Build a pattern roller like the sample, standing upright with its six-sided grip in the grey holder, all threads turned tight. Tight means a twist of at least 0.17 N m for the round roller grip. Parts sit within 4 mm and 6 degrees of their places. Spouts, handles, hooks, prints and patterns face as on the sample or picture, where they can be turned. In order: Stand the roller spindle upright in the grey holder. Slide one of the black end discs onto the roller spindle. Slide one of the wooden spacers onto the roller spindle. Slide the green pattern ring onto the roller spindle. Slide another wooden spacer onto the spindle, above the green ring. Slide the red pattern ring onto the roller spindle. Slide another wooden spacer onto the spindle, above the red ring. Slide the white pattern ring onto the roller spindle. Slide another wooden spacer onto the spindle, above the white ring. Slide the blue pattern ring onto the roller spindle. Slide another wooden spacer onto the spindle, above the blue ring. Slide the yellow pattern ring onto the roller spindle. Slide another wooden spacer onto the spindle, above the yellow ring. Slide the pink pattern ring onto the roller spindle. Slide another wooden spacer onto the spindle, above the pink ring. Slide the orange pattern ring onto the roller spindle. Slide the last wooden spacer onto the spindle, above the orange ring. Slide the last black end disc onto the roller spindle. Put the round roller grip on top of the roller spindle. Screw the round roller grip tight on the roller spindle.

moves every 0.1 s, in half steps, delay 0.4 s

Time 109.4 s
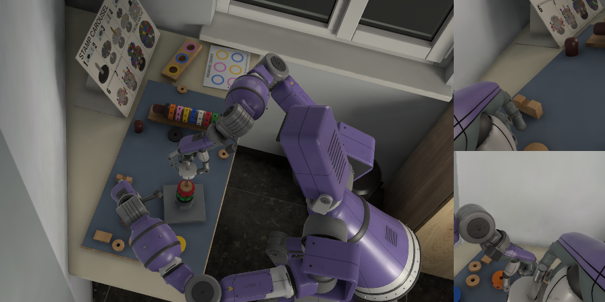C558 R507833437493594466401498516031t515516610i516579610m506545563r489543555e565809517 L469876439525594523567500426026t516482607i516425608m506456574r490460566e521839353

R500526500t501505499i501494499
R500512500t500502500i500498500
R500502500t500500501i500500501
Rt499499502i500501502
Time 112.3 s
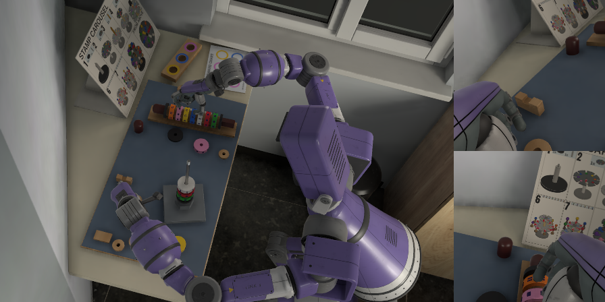C558 R505860518486594468409500541027t516518606i516576608m506544574r490540566e607827540 L469876437525594523567500426026t516482607i516425608m506456574r490460566e521839352

R495540599500512500500
R497556583500512500500
R498556557502510500500
R498542530502508500500
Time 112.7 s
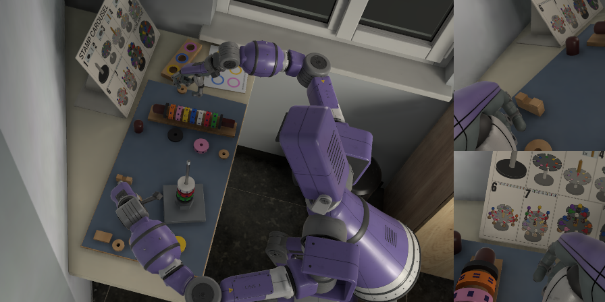C558 R503865541484594470412500548027t516518606i516576608m506544574r490540566e607828540 L469876437525594523567500426026t516482607i516425608m506456574r490460566e521839352

R497522512
R499508504
hold
hold
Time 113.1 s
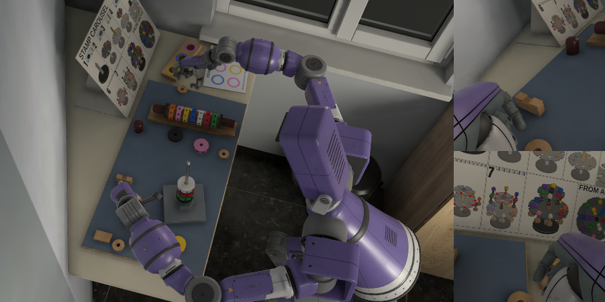C558 R503875554482594471416501554027t516518606i516576608m506544574r490540566e606831539 L469876437525594523567500426026t516482607i516425608m506456574r490460566e521839352

hold
L505512505
L510524508
L509532506
L503526503t500497500i500503500
L502518500t501495500i501505500
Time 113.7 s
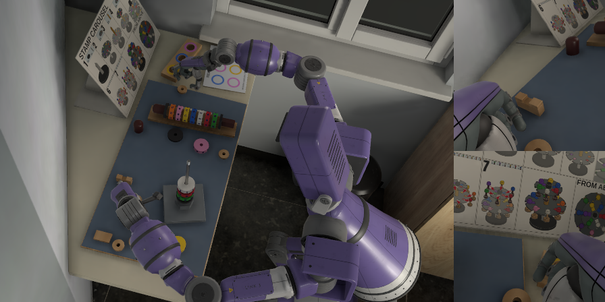C558 R503876555482594471416500555027t516518606i516576608m506544574r490540566e605831539 L469876437525594523567500426026t516482607i516425608m506456574r490460566e521840352

Li501505500
L500502500i501505500
Li500504500
Lt499501499i500502499
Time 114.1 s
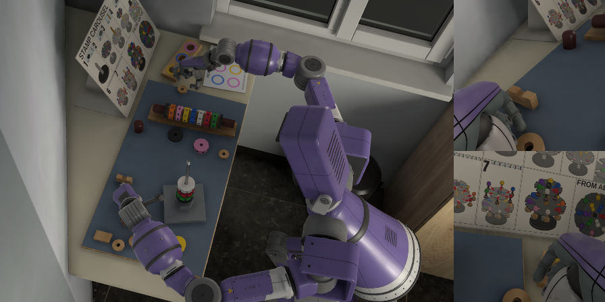C558 R503876555482594471416500555027t516518606i516576608m506544574r490540566e605831539 L470882438525594523567500426024t516481607i516426608m506456574r490460566e521843352

Lt499497498i500505497m500500498r500500498
Lt500493497i501507496m500500497r500500497
Lt500492498i501507497m500500497
Lt501491498i502510497m500500497r500500497
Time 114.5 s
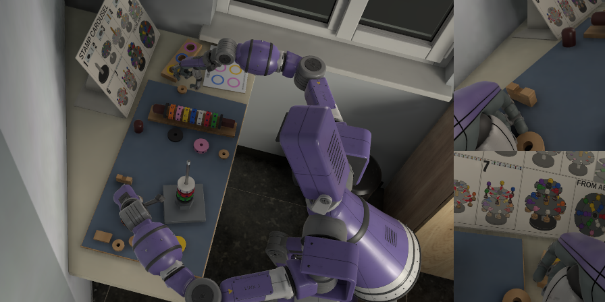C558 R503876555482594471416500555027t516518606i516576608m506544574r490540566e605831539 L470882438525594523567500426020t517479607i517431608m506456574r490460566e521843352

Lm500500497r500500497
L500498500m500500497
L500484500m500500497r500500497
L502466500
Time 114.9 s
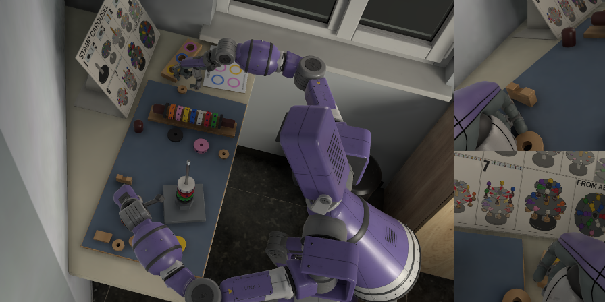C558 R503876555482594471416500555027t516518606i516576608m506544574r490540566e605831539 L470882438525594523567500426018t517477606i517431607m506456570r490460562e521843352

L511436496500496500500m500500497r500499497e499464487
L520414494500492500500e501452476
L529396490500486500500m500500497e502444470
L535394491500484498500m500499498r500499499e504446472
